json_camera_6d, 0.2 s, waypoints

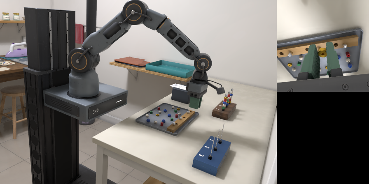R 247 55 1018, -9 94 32, -55 23 -80, 16. Base. Camera 477, 8 -94 -32
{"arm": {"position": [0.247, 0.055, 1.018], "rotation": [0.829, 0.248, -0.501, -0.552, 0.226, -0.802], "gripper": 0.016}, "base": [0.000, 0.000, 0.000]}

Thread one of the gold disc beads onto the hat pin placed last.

{"arm": {"position": [0.268, 0.061, 0.970], "rotation": [0.829, 0.245, -0.502, -0.552, 0.224, -0.803], "gripper": 0.010}, "base": [0.000, 0.000, 0.000]}
